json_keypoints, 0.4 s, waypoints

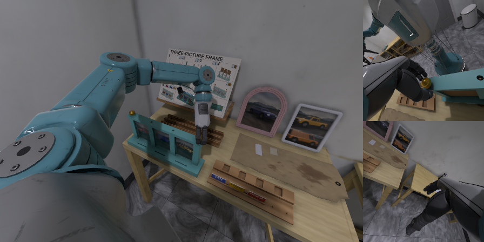R 396 -334 283, 0 0 -100, 100 0 0, 96, tips 15 -12 123, 21 106 124, 4 106 125. L 429 335 194, 0 0 -100, 60 80 0, 39, tips 14 -20 124, 23 -74 125, 4 -74 125. Base. Head 51 39. Camera 119 66 604, 49 60 -63, 77 -64 0
{"right": {"points": [395.7, -334.0, 402.9, 337.6, -334.0, 282.9, 453.6, -334.0, 282.8], "thumb": [15.1, -12.0, 123.1], "index": [21.2, 105.6, 124.2], "middle": [4.1, 106.3, 125.3]}, "left": {"points": [428.3, 335.6, 313.9, 446.2, 358.8, 194.0, 411.1, 312.0, 193.9], "thumb": [13.5, -20.5, 123.9], "index": [22.7, -74.1, 125.3], "middle": [4.0, -73.8, 124.8]}, "base": [0.0, 0.0, 0.000], "head": [0.883, 0.688]}

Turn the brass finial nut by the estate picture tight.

{"right": {"points": [395.5, -333.8, 402.8, 337.5, -333.8, 282.8, 453.5, -333.8, 282.7], "thumb": [15.0, -12.0, 123.1], "middle": [4.0, 106.3, 125.3]}, "left": {"points": [426.4, 333.3, 315.0, 441.9, 354.8, 195.0, 411.8, 311.6, 195.0], "thumb": [15.5, -23.5, 123.9], "index": [21.4, -71.1, 125.5], "middle": [3.7, -72.1, 125.5]}}
